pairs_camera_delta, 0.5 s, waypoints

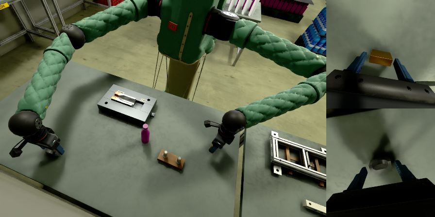R -485 178 724, -9 61 79, -96 -26 8, 77. L 257 177 809, -9 61 79, 59 -61 54, 74. Base. Camera 763, 9 -61 -79

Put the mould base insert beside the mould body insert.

R: position x=-1 y=+1 z=+1 rotation rx=+0.2 ry=+0.0 rz=+0.0 grip=-61 | L: position x=+0 y=+1 z=+0 rotation rx=+0.2 ry=+0.0 rz=+0.0 grip=-50 | base forward=+0 left=+0 turn_left=+0.0
